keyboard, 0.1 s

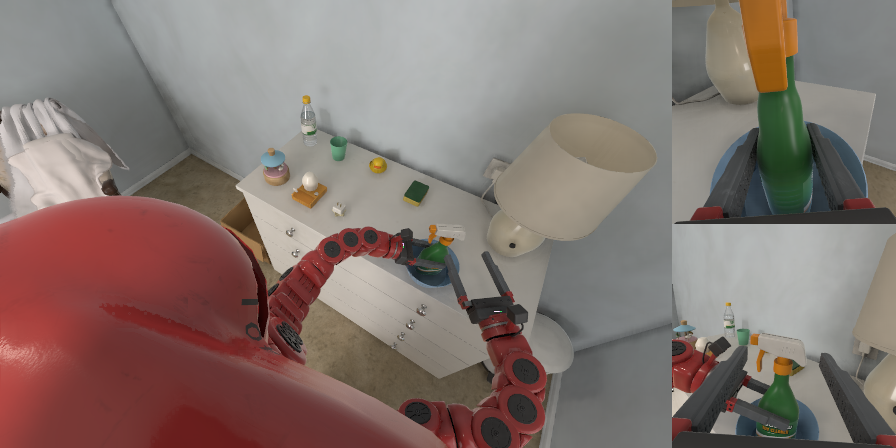R 301 556 301, -11 0 99, 99 3 11, 80. L 300 708 392, 95 31 -3, -3 0 -100, 50. Camera 1618, 0 81 58, 100 0 0

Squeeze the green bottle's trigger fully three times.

L> f2 x10
